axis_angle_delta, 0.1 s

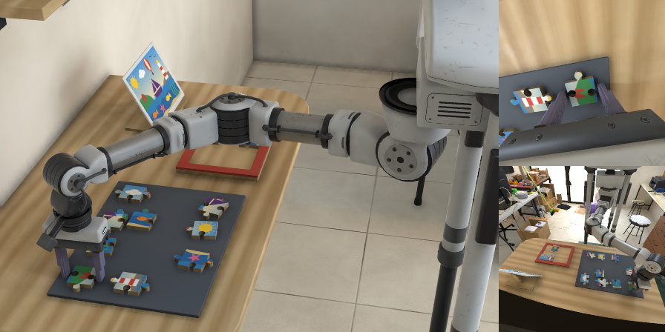R 841 172 26, 0 1 -100, 100 -1 0, 59. Base. Camera 312 1278 1030, 15 -83 -54, -99 -17 -2

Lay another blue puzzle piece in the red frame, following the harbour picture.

gripper: 1.9
